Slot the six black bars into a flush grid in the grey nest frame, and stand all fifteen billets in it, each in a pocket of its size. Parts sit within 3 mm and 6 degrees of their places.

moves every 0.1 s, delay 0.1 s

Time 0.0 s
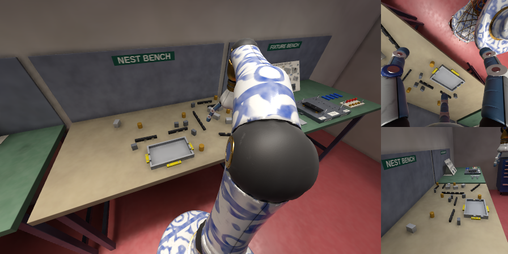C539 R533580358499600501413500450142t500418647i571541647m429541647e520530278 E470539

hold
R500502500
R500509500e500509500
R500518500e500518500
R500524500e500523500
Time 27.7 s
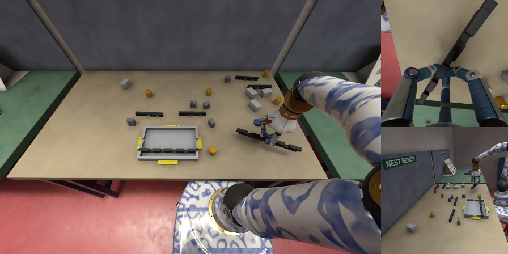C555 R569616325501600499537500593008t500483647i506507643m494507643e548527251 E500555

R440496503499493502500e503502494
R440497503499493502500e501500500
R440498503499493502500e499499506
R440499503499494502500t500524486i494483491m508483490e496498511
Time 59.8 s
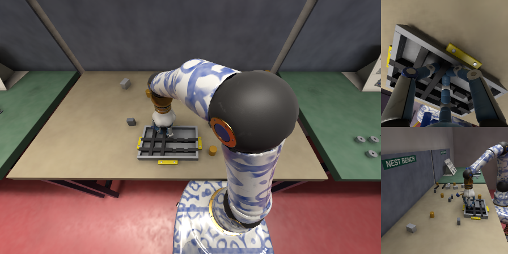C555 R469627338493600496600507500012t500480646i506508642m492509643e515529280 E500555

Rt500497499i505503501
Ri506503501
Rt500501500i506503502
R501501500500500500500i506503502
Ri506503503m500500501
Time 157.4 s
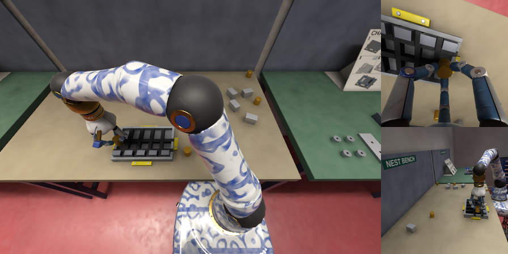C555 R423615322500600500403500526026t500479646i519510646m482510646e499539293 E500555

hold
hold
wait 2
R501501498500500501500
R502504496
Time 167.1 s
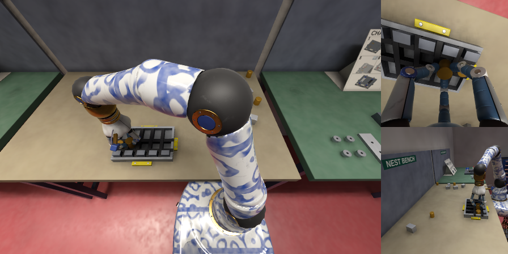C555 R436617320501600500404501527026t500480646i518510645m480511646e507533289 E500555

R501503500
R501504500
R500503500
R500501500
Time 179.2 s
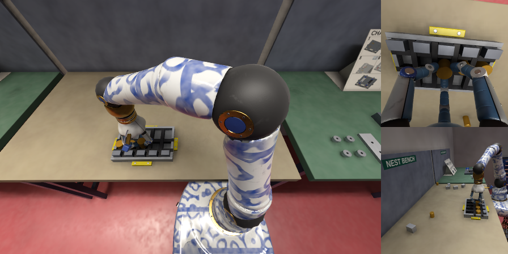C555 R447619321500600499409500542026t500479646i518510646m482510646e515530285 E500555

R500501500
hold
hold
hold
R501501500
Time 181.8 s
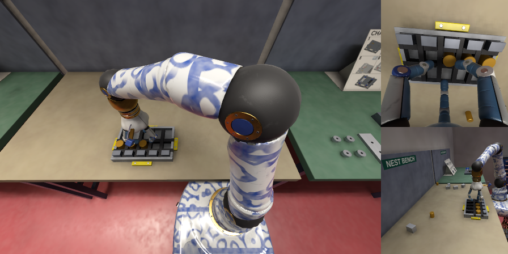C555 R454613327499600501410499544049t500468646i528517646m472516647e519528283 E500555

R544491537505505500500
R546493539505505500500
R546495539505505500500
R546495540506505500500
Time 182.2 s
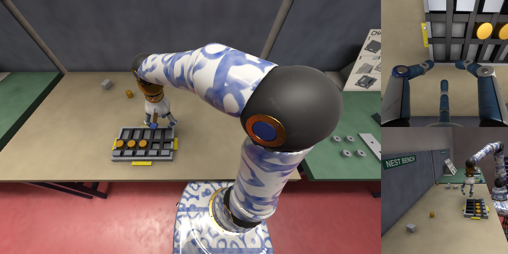C555 R473610344498600508414495550050t500467646i528517646m471516647e525527280 E500555

R546496540506505500500
R545497539506505500500
R546497540505505500500
R546497540506505500500
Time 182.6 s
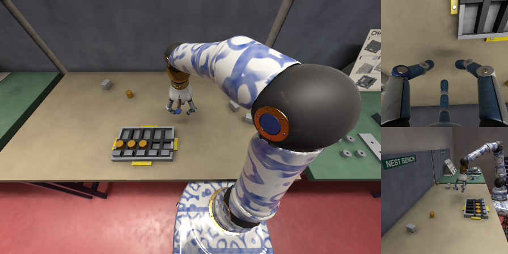C555 R492609361499599515418490556050t500467646i528517646m471516647e529527281 E500555

R546498540506505500500
R545499539506505499500
R545499540506505499500
R546499540506505499500
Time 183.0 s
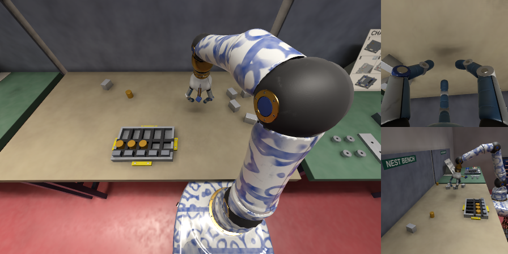C555 R512608378500597523422486561050t500467646i528517646m471516647e531528287 E500555

R546499540506505500500
R545500541506505500500
R545500540506505499500
R545500540506505499500e505511525
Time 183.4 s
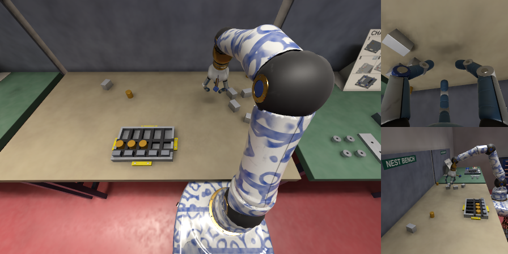C555 R531608395502595530426481565050t500467646i528517646m471516647e534531297 E500555

R546501540507505499500
R545502541507505499500
R545501541506506499500
R545502541506506499500
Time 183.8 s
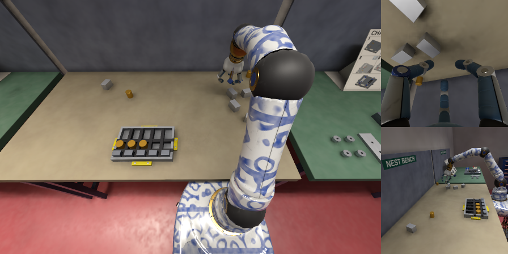C555 R551608412506593537431477569050t500467646i528517646m471516647e538538309 E500555

R544502541507505498500
R545503541507505498500
R546504541506505499500
R545505541506505499500
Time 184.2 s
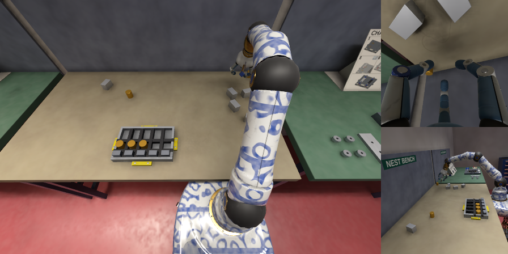C555 R571609429511590543436473572050t500467646i528517646m471516647e546549323 E500555

R543505540507505498500
R536506534506504498500
R529506528505503499500
R521506521506502499500
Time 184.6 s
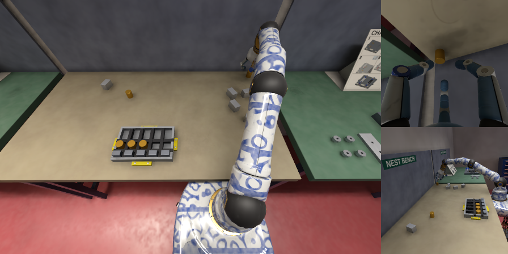C555 R586611443515586548439469573050t500467646i528517646m471516647e555569336 E500555

R515507515507501498500
R508505509
R503504505
R500502502501500500500
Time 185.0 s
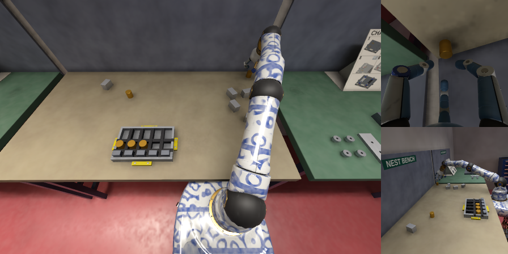C555 R591614448517583553439466572050t500467646i528517646m471516647e557573337 E500555

hold
hold
R500500501
hold
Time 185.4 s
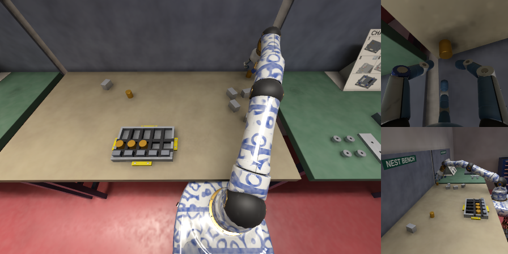C555 R591614448517583553439466572050t500467646i528517646m471516647e557572337 E500555

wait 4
R499500500
hold
hold
hold
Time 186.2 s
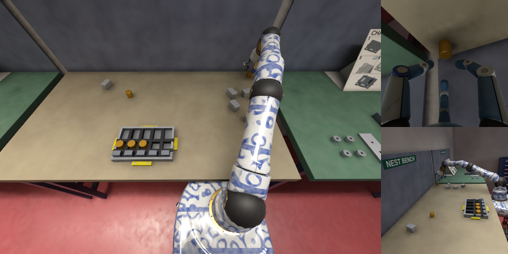C555 R591614448517583553439466572050t500467646i528517646m471516647e556573337 E500555

R498503500
R496508500499500501500
R496514500498500501500
R497520500497500501500
R499523500497500501500
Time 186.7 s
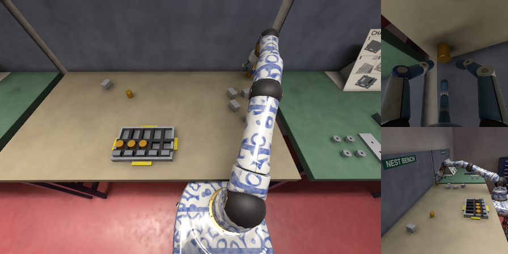C555 R589618448516584552440467572050t500467646i528517646m471516647e556574338 E500555

R500521500498500501500t500502500i498499500m502499500
R500516500499500501500t500507500i493496500m507496500
R500511500t500511500i490494500m510494500
R500505500t500511500i490494500m510494500
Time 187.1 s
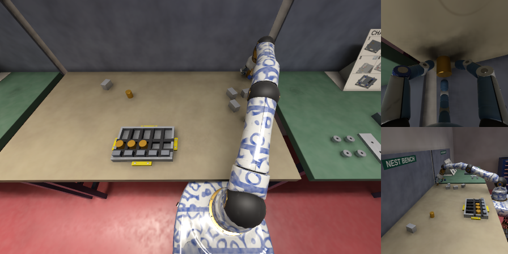C555 R589626448515586550440468573046t500470646i527516646m473515647e556576339 E500555

R500502500t500501500i498498499m503498499
Rt500502498i496497497m507496496
Rt500505497i492495495m510494494
Rt500506497i492496496
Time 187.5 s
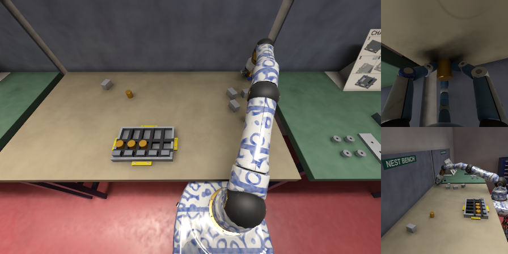C555 R589627448515586550440468573032t500476646i520512646m479512647e557576339 E500555

Rt500508497i491495497m510494496
hold
hold
R500492499
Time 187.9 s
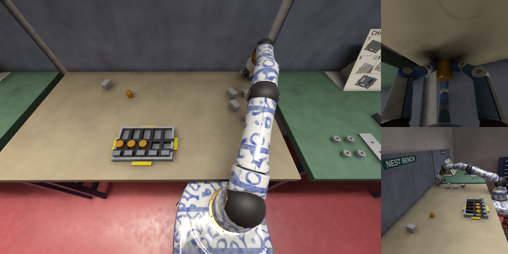C555 R589627448515586550440468573029t500477645i519511645m480511646e556576339 E500555

R497483498
R486474490500500500500t500508497i490494495
R474472479499500500500t500509497i488493494
R462474469t500511496i486492493m510495496
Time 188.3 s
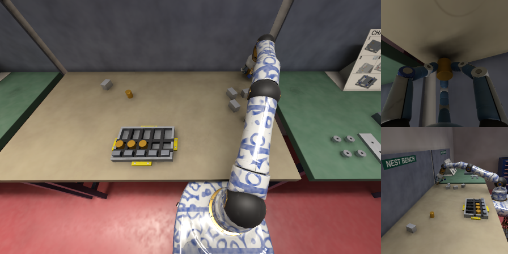C555 R585620445514586549440468573028t500477645i520511646m482510645e552566334 E500555

R455481464498500500500i486491492m511494495
R451487461
R450492460
R451496460498500501500
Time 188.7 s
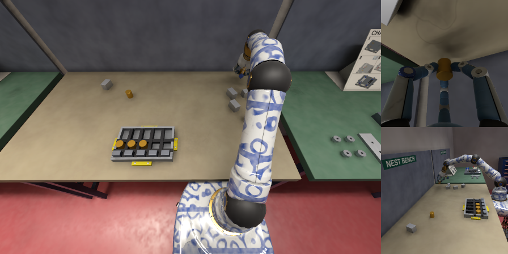C555 R569614432515586549440469574027t500478645i519511646m482509645e543549323 E500555

R451499460497500501500
R450503461
R451506462497500500500
R460509469t500511495i487490493m510495495
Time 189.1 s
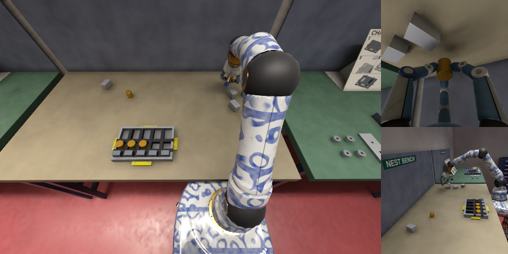C555 R546614413514587547441469574027t500478646i519511645m482509645e531535305 E500555

R470511476
R479512484
R486512489
R493509494
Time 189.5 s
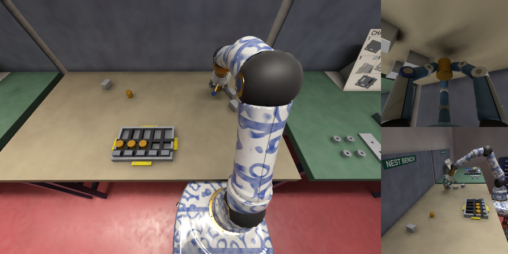C555 R534619404514588546441471575027t500478646i519511646m483509645e528533300 E500555

R498505498
hold
hold
hold
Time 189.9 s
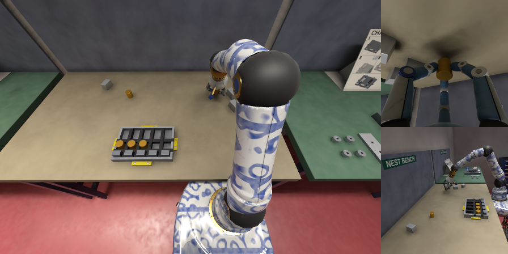C555 R533621403514588545441471575027t500478646i519511646m483509645e527533300 E500555

R501499502493500502500
R501499504487500503500t501512495i487489492m509495496
R502503506484500504500
R501507505485500504500
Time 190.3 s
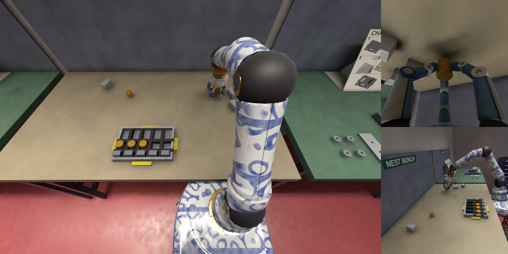C555 R533622404512593534441478578027t500478646i520510646m483509645e529537307 E500555

R501510504490500503500
R500509501
R500507500500500500500
R500505499t501509496i489492494m506497497
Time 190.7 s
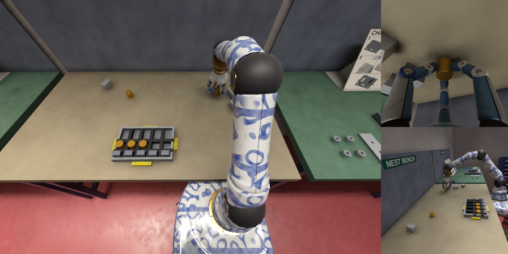C555 R533625405508597523442486580027t500478646i520510646m483509645e530540313 E500555

R500503500t500503499i496497498m502499499
Rt500499500i501500500m499500500
Rt500499500i501500500m499501500
Rt500498500i502501500m498501500
